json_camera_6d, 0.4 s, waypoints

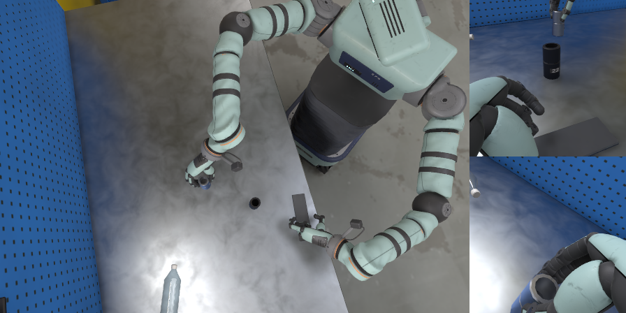R -91 72 862, 10 55 83, -95 29 -8, 24, tips 13 19 104, 18 55 105, 4 55 106. L 206 177 890, -8 -47 88, 99 -11 3, 34, tips 13 -7 93, 13 -71 94, 5 -37 62. Camera 933, 0 -25 -97
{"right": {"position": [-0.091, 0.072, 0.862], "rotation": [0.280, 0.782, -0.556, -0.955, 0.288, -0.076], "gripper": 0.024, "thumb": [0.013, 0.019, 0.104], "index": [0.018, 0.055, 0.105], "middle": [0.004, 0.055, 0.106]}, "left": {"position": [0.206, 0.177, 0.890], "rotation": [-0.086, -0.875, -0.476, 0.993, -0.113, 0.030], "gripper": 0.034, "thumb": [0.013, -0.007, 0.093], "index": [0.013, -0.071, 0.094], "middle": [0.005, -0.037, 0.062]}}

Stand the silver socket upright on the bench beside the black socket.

{"right": {"position": [-0.045, 0.147, 0.847], "rotation": [0.321, 0.770, -0.552, -0.940, 0.328, -0.090], "gripper": 0.009, "thumb": [0.014, 0.033, 0.101], "index": [0.017, 0.047, 0.103], "middle": [0.004, 0.050, 0.104]}, "left": {"position": [0.207, 0.177, 0.889], "rotation": [-0.086, -0.876, -0.475, 0.993, -0.114, 0.030], "gripper": 0.035, "thumb": [0.013, -0.007, 0.093], "index": [0.013, -0.071, 0.094], "middle": [0.005, -0.037, 0.063]}}
